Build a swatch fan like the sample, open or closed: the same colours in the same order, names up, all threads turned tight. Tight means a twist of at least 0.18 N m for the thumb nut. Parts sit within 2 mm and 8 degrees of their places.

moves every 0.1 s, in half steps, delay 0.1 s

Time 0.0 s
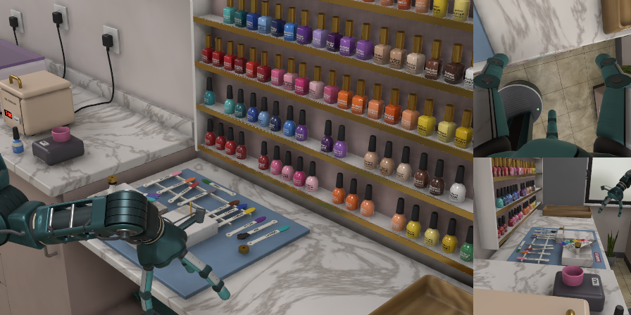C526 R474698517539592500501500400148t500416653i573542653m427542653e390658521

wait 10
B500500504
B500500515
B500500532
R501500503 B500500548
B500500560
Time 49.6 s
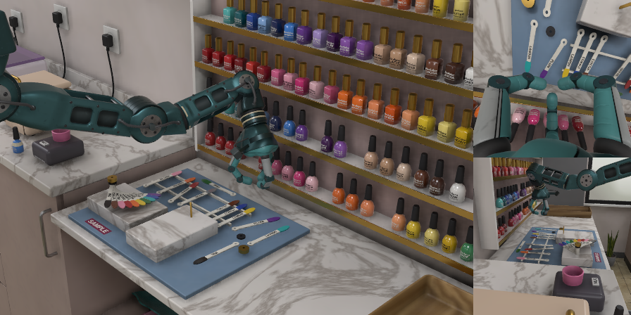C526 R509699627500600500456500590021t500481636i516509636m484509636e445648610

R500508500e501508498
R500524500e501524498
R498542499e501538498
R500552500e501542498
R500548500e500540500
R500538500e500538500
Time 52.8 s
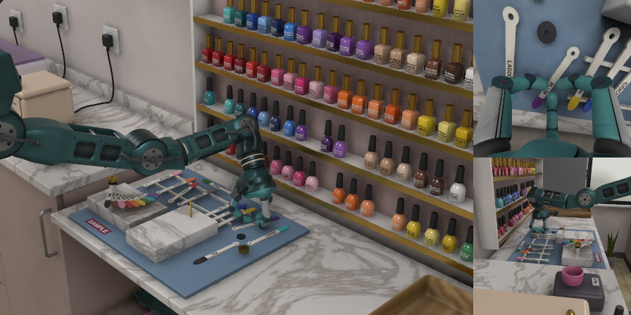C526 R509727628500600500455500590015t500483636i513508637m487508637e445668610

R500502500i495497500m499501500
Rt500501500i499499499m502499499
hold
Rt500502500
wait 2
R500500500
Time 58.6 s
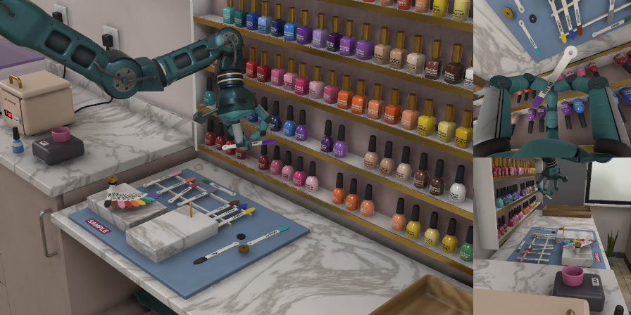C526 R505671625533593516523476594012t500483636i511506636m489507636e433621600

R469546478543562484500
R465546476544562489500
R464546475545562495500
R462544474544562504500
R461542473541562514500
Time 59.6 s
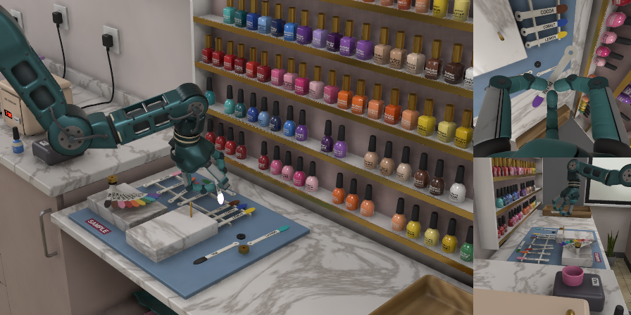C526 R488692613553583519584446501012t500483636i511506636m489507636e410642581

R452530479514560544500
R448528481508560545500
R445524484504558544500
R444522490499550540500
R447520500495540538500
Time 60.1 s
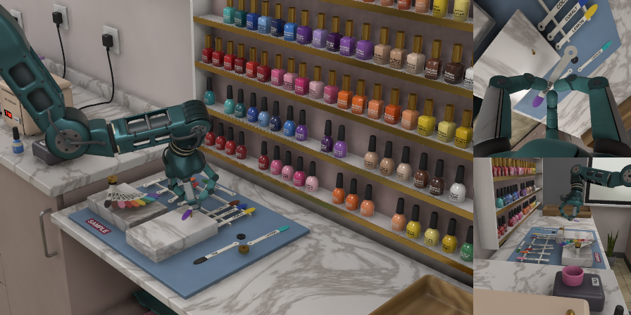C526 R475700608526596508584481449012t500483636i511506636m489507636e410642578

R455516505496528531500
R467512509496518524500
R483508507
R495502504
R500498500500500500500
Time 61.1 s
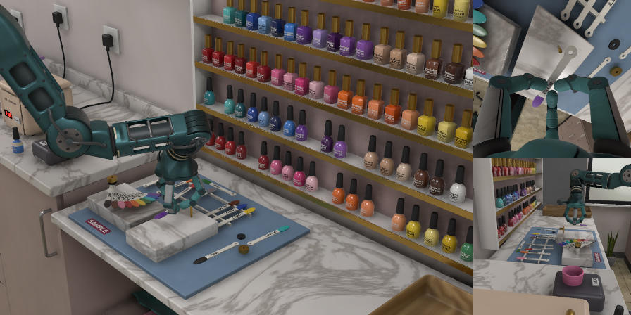C526 R462705608500600501569501427012t500483636i511506636m489507636e411642578

R489504502492498509500
R486506503493498507500
R487508501
R493508500
R496506499
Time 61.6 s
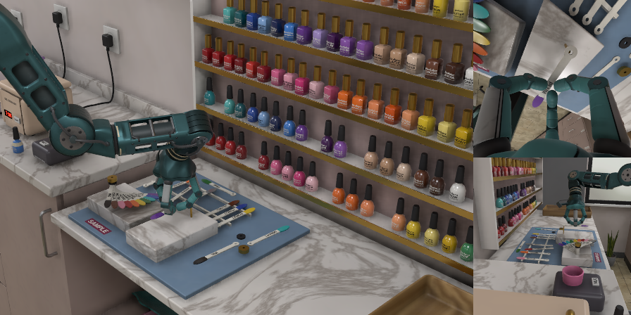C526 R460706608495600496569500428012t500483636i511506636m489507636e412641580

hold
hold
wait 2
R502500501
hold
hold
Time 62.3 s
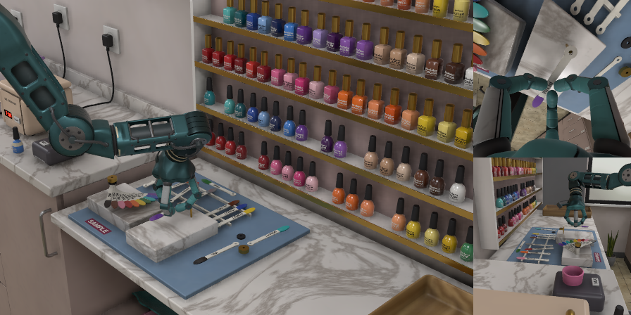C526 R460707608495600496569501428012t500483636i511506636m489507636e412642580

hold
hold
R498500499500502500500
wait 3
R500502500
R500504500
R500504500
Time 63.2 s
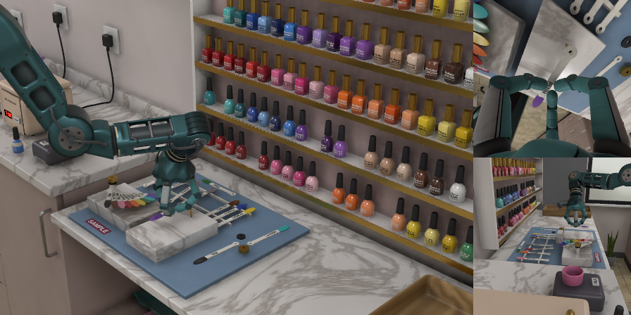C526 R460707608495600496569501427012t500483636i511506636m489507636e411642580

R500504500
hold
hold
hold
R500510500
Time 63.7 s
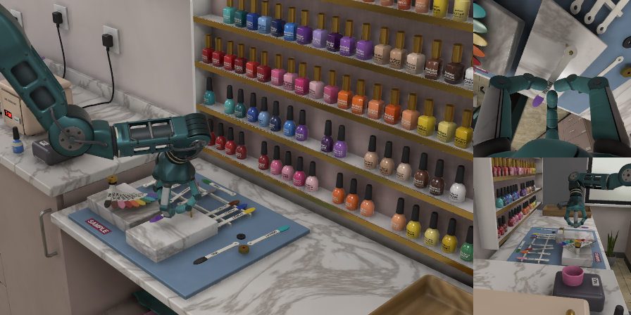C526 R460708608495600496569501427012t500483636i511506636m489507636e411642580

R500518500
R500524500
R500522500
R500522500
R500520500
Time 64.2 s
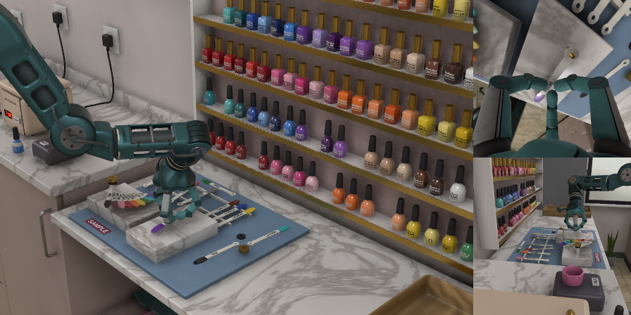C526 R460712608495600496569501427012t500483636i511506636m489506636e412641580

R500518500
R500516500
R500514500
R500512500
hold
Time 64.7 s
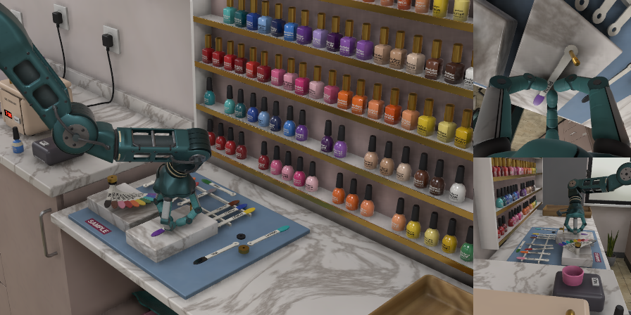C526 R460717608495600496569501427012t500483636i511506636m489506636e414641580

Rt500499500i501500500
R500500500t500498500i501501500m498501500
Rt500497500i502501500
Ri505503500m495503500
Rt500499500
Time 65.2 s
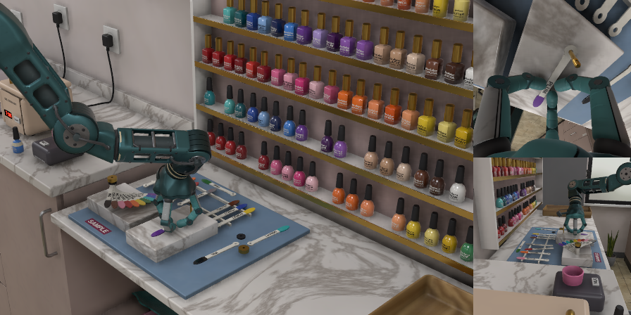C526 R460717608495600496569501427015t500480636i512507636m488507636e414641580

Rt500501500m497502501
hold
hold
R500486500
R504470501501498498500
R520452499507498486500
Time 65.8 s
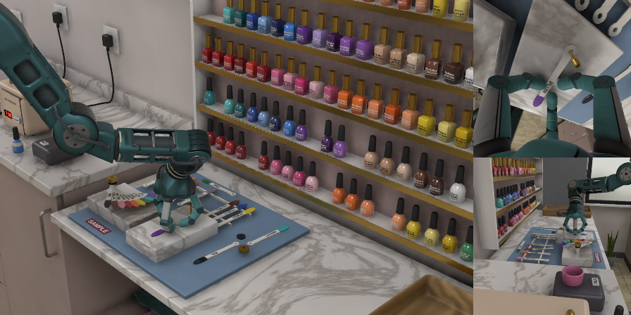C526 R460717608495600496569501427021t500481636i516509636m484509636e414641580

R537442499513496470500
R558438511521492452500
R580440529525488442500
R594448551525484447500
R603454566517480458500
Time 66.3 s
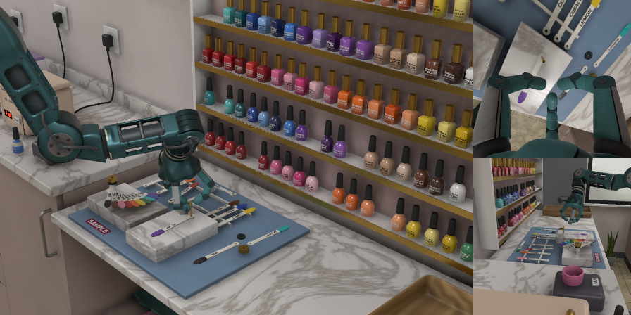C526 R472703611525596510571489430021t500481636i516509636m484509636e406644577

R600458574506482485500
R591456573498486510500
R565446564489496529500
R538438551483506539500
R511428540482514541500
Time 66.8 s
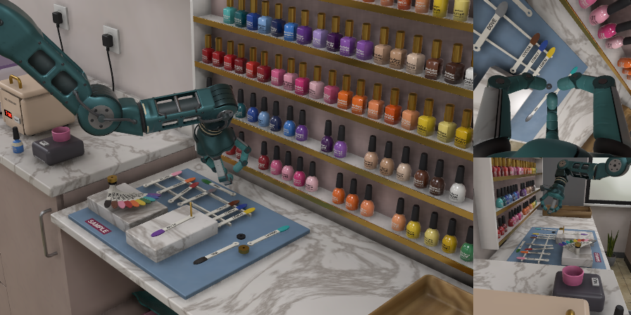C526 R494692627533592520578485439021t500481636i516509636m484509636e429630586

R493418531481522538500
R480424522483526532500
R480440515487522523500
R484462509494514513500
R495482504498508506500
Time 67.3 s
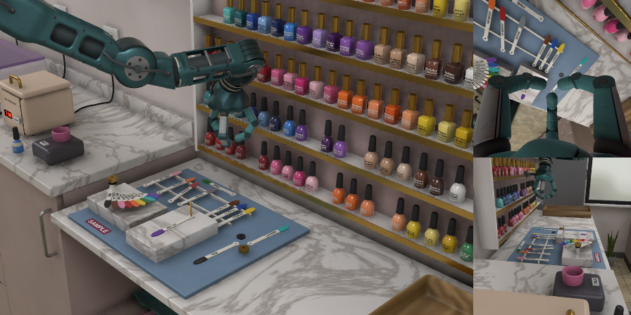C526 R493673635502600501569499427021t500481636i516509636m484509636e443610597

hold
R500500500500500500500
hold
hold
R500502500
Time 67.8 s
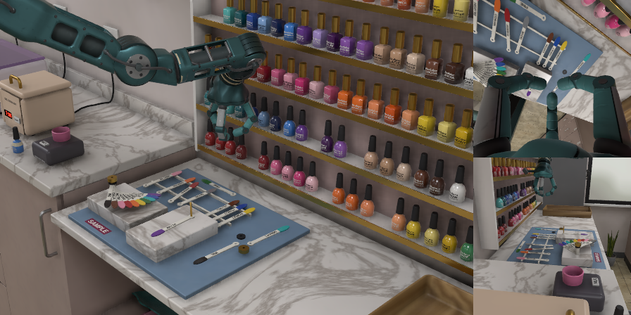C526 R492670636500600500566500425021t500481636i516509636m484509636e443610597

R500510500e500508500
R501522498e500520500
R500534500e500534500
R500544500e500540500
R500550500e502540501
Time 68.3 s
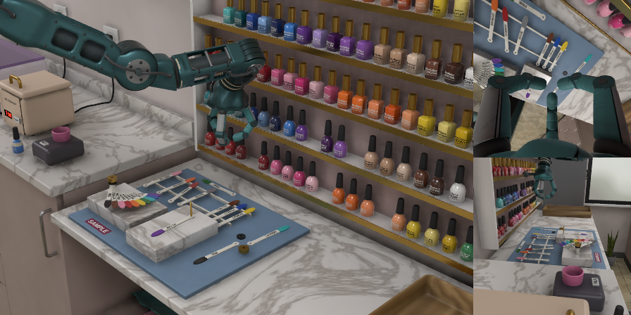C526 R492675636500600500566500425021t500481636i516509636m484509636e443614597

R500548500e502540501
R500542500e502540501
R500540500e500540500
R500540500e500540500
R500538500e500542500
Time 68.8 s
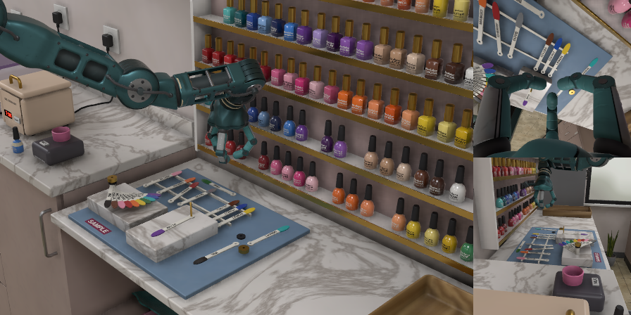C526 R492686636500600500566500425021t500481636i516509636m484509636e443624597

R500540500e500542500
R500540500e500542500
R500542500e500540500
R500540500e500540500
R500538500e500540500
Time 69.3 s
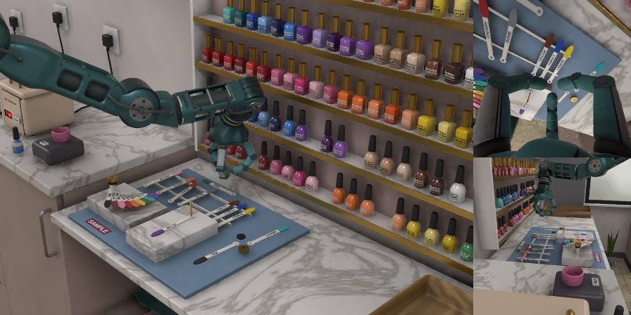C526 R492697636500600500566500425021t500481636i516509636m484509636e443634597

R500538500e500540500
R500540500e500540500
R500542500e500540500
R500540500e500540500
R500538500e500540500
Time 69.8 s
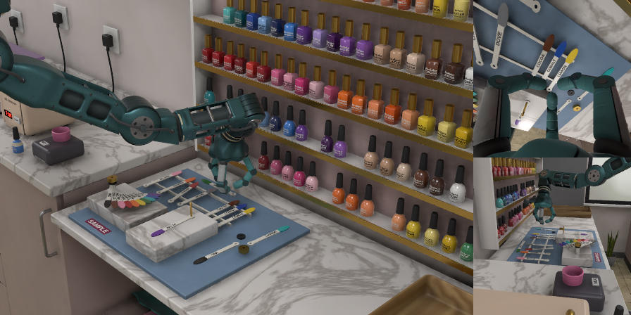C526 R493707636500600500566500425021t500481636i516509636m484509636e443645597

R500536500e500540500
R500532500e500542500
R500522500e500538500
hold
R500502500
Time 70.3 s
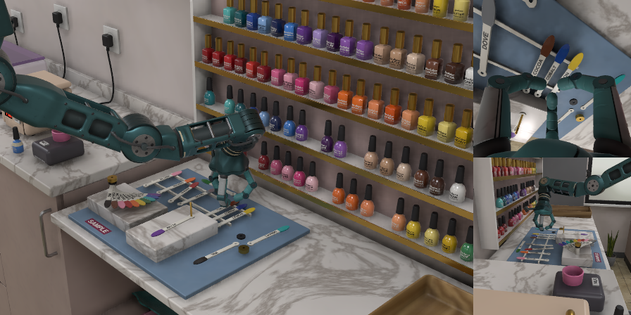C526 R493716636500600500566500425021t500481636i516509636m484509636e443655597

hold
hold
hold
R499514502
R499526502
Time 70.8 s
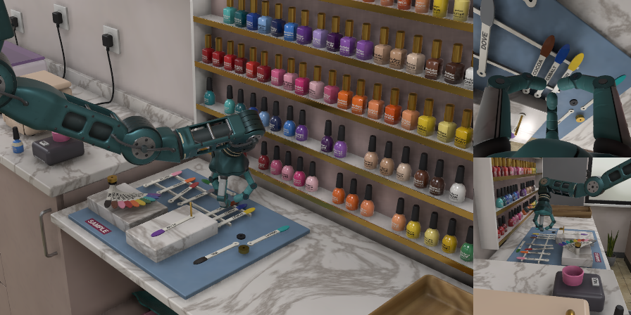C526 R493716636500600500566500425021t500481636i516509636m484509636e443655597

R500532500
R500530500
R500526500
R500520500
R500512500
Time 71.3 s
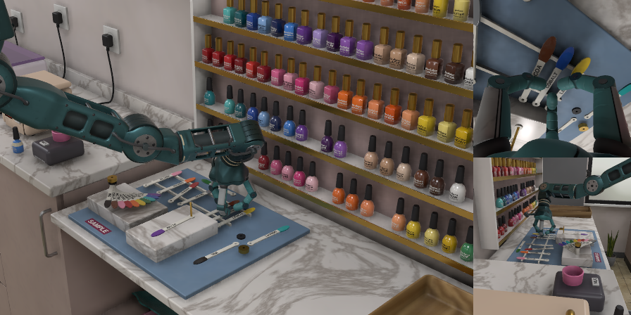C526 R492723636500600500566500425021t500481636i516509636m484509636e444654598

R500508500
hold
hold
hold
Rt500505500i496498500m504498500
hold
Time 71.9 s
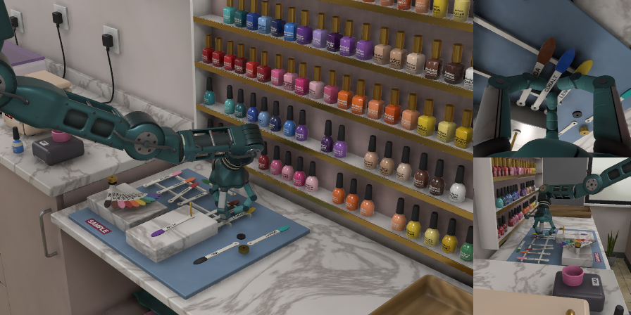C526 R493725636500600500566500425021t500481636i516509636m484509636e445653598

Rt500505500i496498500m504497500
Rt500499500i500500501m505497500
Ri500500499
Rm503498499
Rt500502499i498499498m501499498
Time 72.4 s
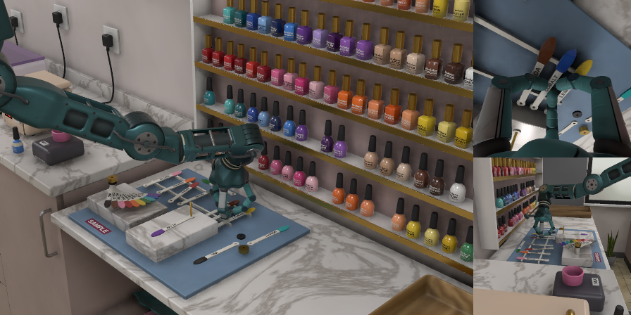C526 R493724636500600500566500425014t500483636i513508637m488507638e445653598

Ri498499499
hold
hold
R500496500
R500484500e500482500
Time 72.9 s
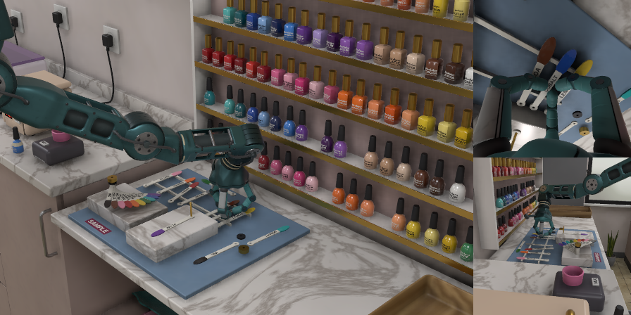C526 R493725636500600500566500425013t500484636i513507636m489507637e445653598

R500468500e502462501
R500450500e500452500
R498444499e498456499
R498442499e498458499
R500448500e500456500
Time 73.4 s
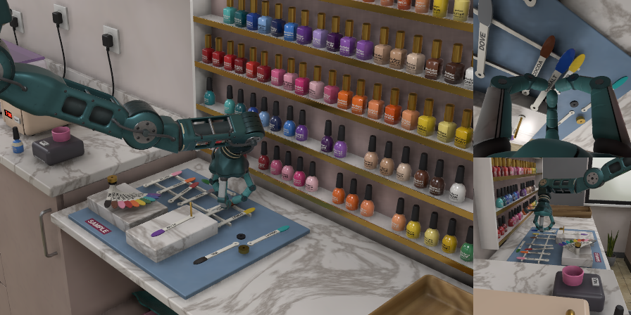C526 R493715636500600500566500425013t500484636i512507636m489506636e444645598

R500454500e500454500
R500466500e503448502
R500482500e503460502
Re503482502
hold
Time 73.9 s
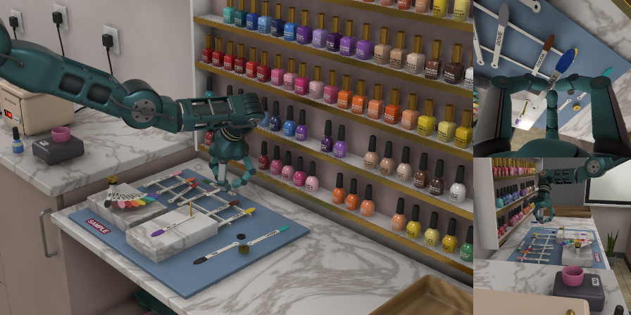C526 R493706636500600500566500425013t500484636i512507636m489506636e445633598

hold
hold
R502500501499492497500
R503500502502484494500
R504502505504472488500
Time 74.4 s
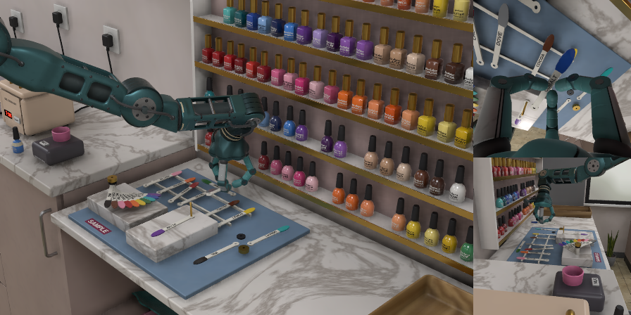C526 R493706636500600500567500425013t500484636i512507636m489506636e445633598

R507504505504460483500
R510506507503446478500
R514506507502438472500
R513508509503434468500
R512506508501432464500
